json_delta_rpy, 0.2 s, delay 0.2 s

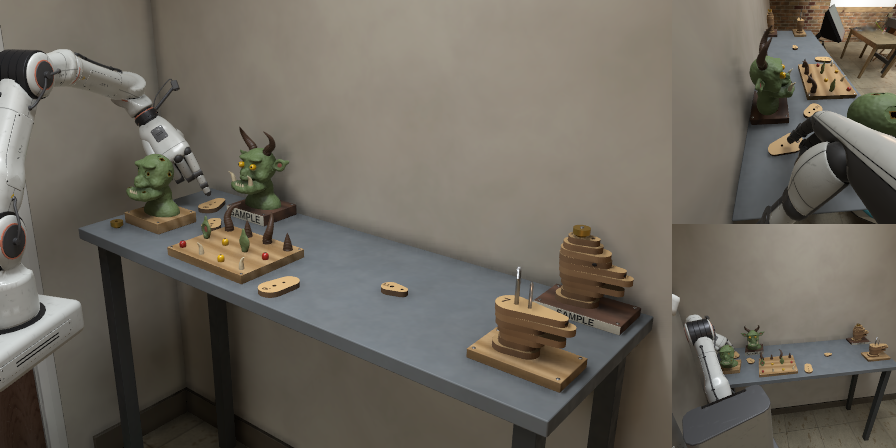R 696 -132 932, 50 -19 -85, -67 -70 -24, 99, tips 21 -16 175, 21 148 176, 9 62 105, -14 57 94, -30 55 84. Base. Camera -1061 -1113 1513, 89 29 -35, 31 -95 -1

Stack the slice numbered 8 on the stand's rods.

{"arm": {"position": {"x": 0.6, "y": -1.3, "z": -7.9}, "grip": 0.72}}
